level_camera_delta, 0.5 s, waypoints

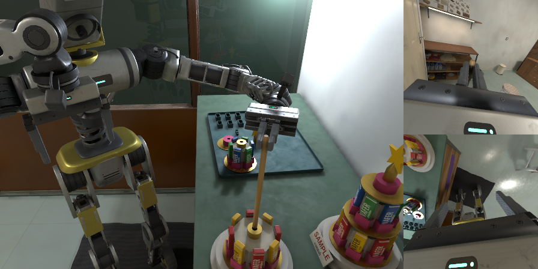R -244 305 438, 0 100 0, -82 0 -57, 110. L 119 319 451, -32 0 -95, -95 0 32, 10. Base. Camera 1525, -1 55 84, 100 2 0

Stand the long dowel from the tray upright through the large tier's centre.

R500500500 L500512500500500500490 B500500500
